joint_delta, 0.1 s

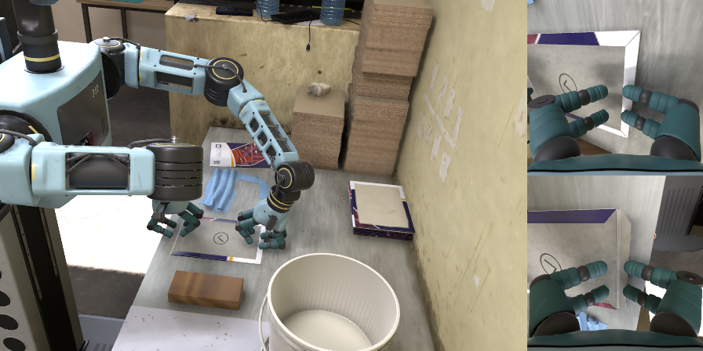R joints 89 -9 -117 109 -111 71 124, 270 80 762, 21 -1 -98, -98 0 -21, 18, tips 19 -16 109, 19 18 110, -19 18 110, -19 -16 109. L joints 85 13 -114 65 -67 79 46, 455 79 762, -36 1 -93, 93 0 -36, 15, tips 19 15 109, 19 -16 109, -19 -16 109, -19 15 109. Torso joints 638. Base. Camera 517 -799 1528, -5 84 -54, 99 10 6

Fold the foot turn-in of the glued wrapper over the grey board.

R513498499504484508511498t500500500i500497499m500498499r500499500 L488492499479504504487508t499509505i500500500m500500500r500508505 T499 B500500500
